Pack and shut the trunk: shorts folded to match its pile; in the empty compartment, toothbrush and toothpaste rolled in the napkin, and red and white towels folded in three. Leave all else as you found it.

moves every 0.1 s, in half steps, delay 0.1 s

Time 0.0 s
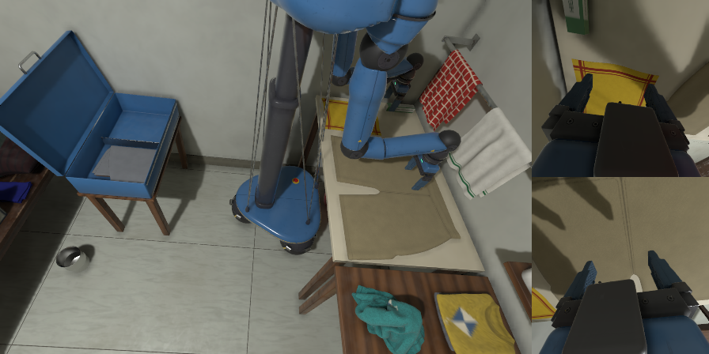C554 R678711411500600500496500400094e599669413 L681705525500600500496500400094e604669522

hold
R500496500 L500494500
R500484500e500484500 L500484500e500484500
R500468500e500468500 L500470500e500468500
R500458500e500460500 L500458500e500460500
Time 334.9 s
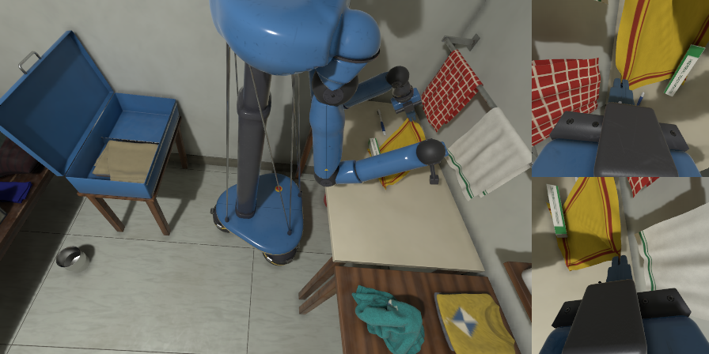C554 R670670409558562553574433497002e576684391 L672671460566575497425567502002e582682490

hold
hold
R499488498498500496500 L499488498500500496500
R497476495499500494500 L496476497501500493500
R495472494501500493500 L496470496501500493500
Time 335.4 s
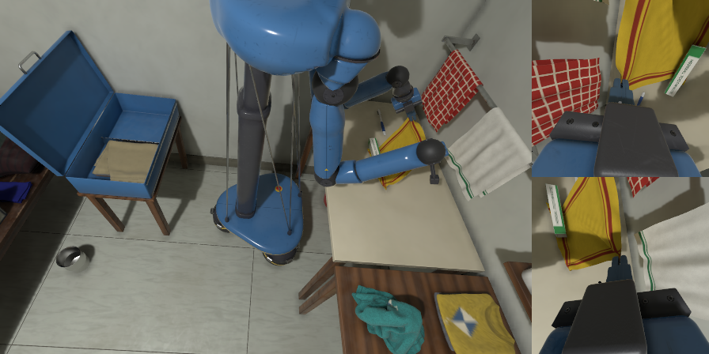C554 R670669409559562552574432498002e576684391 L672670459567574497426567502002e582682490

R495472494501500493500 L496470493499500494500
R497472495499500494500 L496472493499500494500
R497474495499500494500 L497474495501500493500
R497474495501500493500 L497472495501500493500
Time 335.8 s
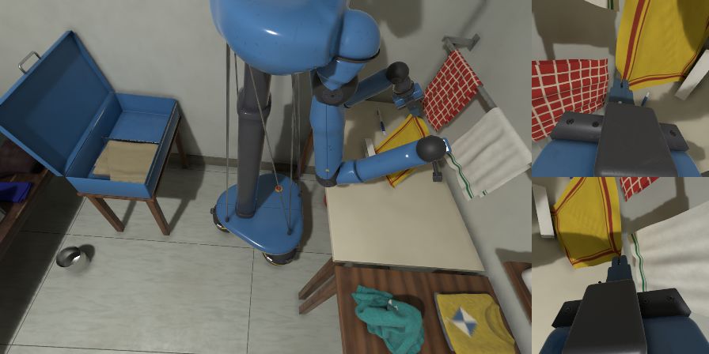C554 R669662407562559552570429498002e577683390 L671664458571570497430571502002e583681488

R498474492501500493500 L496472493499500494500
R502480486 L502478486
R507488479 L509486478
R512492474 L512492474
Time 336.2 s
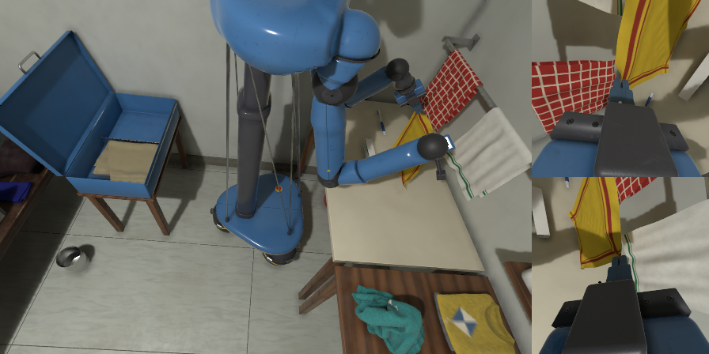C554 R669657404564556552567426498002e580682388 L671658456574567497433574502002e586680485

R511494472 L511492472
R511494472 L509490473
R508492476 L508488476
R504494487 L504494487
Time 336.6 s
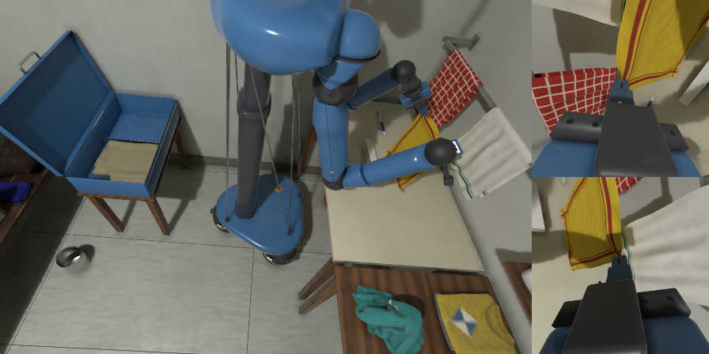C554 R672656398564556552567426498002e583681385 L674656450574567497433574502002e589678481

hold
hold
hold
hold
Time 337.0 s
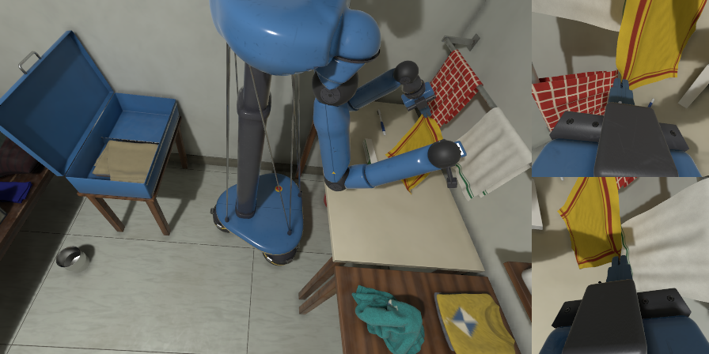C554 R672655397564556552567426497002e584681385 L674656448574567497433574502002e590678480

R499500498 L499498498
hold
L500500500
hold
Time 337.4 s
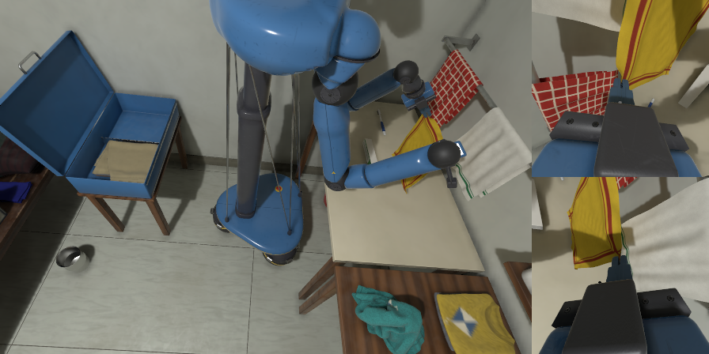C554 R672655397564556552567426497002e584681385 L674655448574567497433574502002e590677480

hold
hold
hold
B500497500
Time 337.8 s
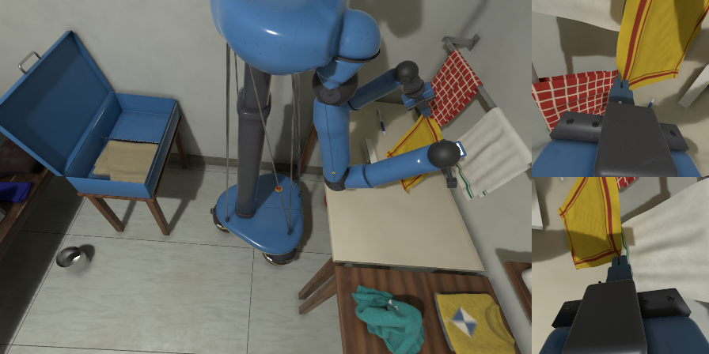C554 R672655397564556552567426498002e584681385 L674656448574567497433574502002e590678480

B500487500
B500474500
B500465500
L499498485502500499500 B500464500
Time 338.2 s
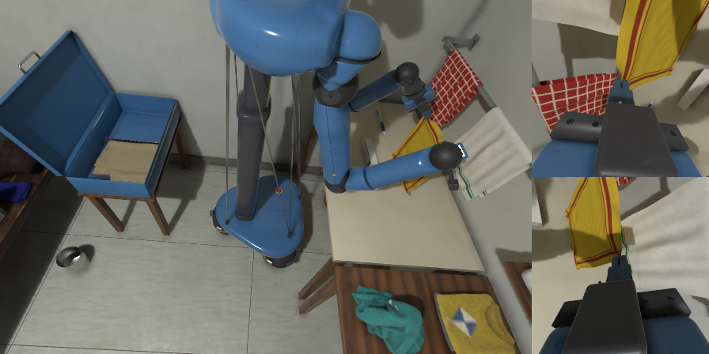C554 R672655393564557552567426498002e583681379 L674656444574567497433574502002e589678475

B500470499
R500498504 B500484499
hold
hold
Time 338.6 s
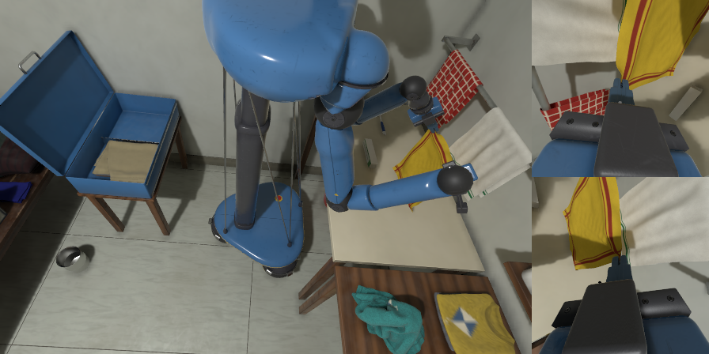C554 R671655376564556553567426497002e583681367 L673655427574567498433574503002e589678462

hold
L499500498
hold
hold
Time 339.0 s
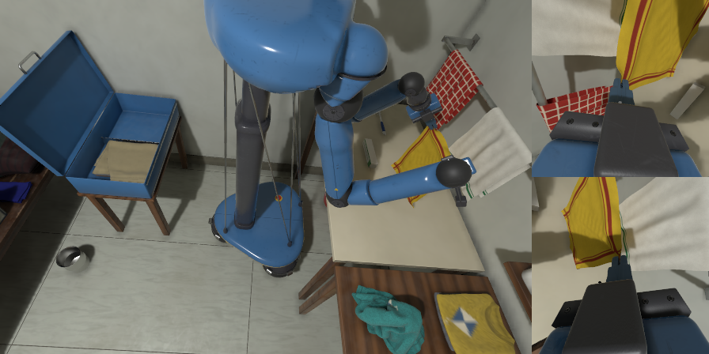C554 R672655380564556552567426498002e583681367 L673656431574567497433574502002e589678463

hold
hold
hold
hold
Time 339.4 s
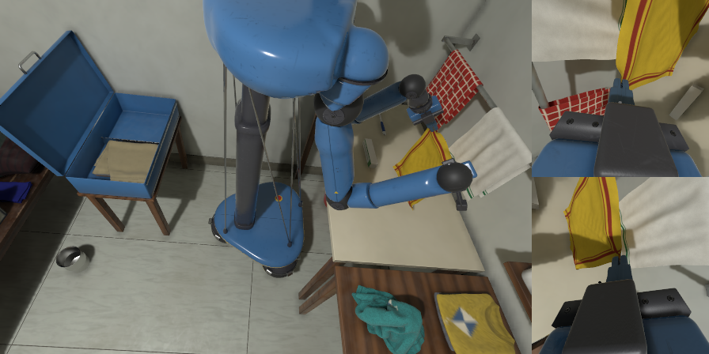C554 R672655379564556552567426497002e583681367 L673656430574567497433574502002e589678462

hold
hold
hold
hold
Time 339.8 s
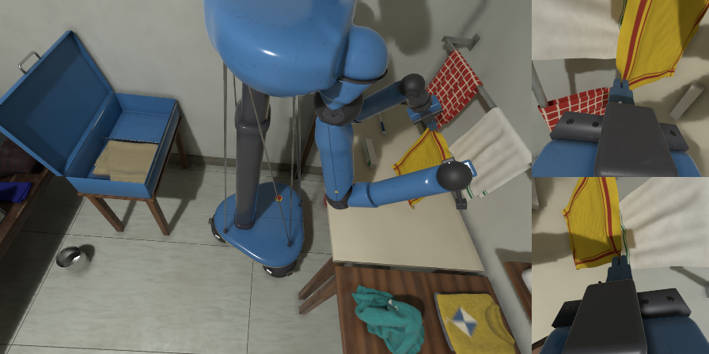C554 R672655379564556552567426497002e583681367 L673656430574567497433574502002e589678462

hold
hold
hold
hold
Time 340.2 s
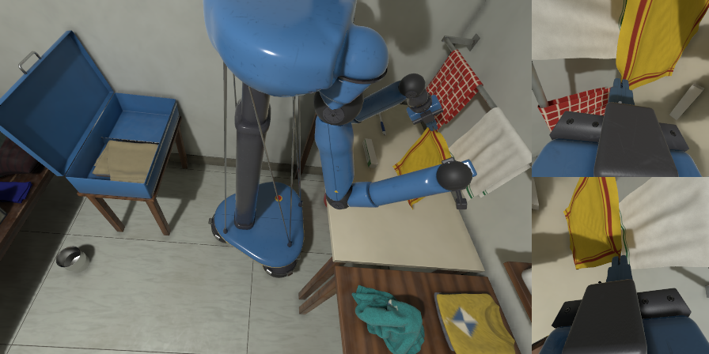C554 R672655379564556552567426497002e583681367 L673656430574567497433574502002e589678462

R528504497 L526502498
R555508497497502499500 L555504497
R565512497496504500500 L566506498
R564512495496506500500 L566506498
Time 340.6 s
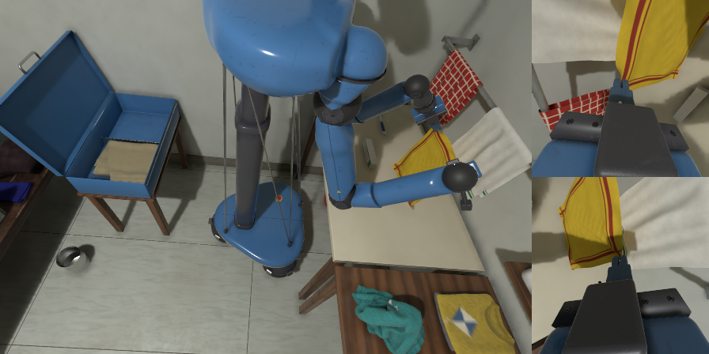C554 R679656379565557551567426498002e588679367 L681656430574567497433574502002e594675461

R564510495 L563506496
R554512496497504499500 L552506496
R513526498495506503500 L511522499499500503500
R469542500495508507500 L470542502501500506500
